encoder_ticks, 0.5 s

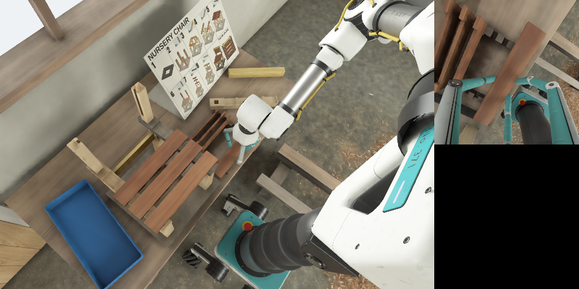R joints 41 51 -108 114 30 -60 -93, 291 -199 5, 0 0 -100, -100 1 0, 47, tips 0 -36 199, 22 17 198, -21 17 198. Torso joints 470. Base. Camera 176 205 966, 18 -36 -92, -79 -60 8
2513,2628,816,3341,2390,1369,985,47,0,-36,199,22,17,198,-21,17,198,470,0,0,2048

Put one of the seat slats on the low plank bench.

2508,2622,816,3327,2386,1378,984,55,0,-40,200,25,19,198,-24,18,198,470,0,0,2048
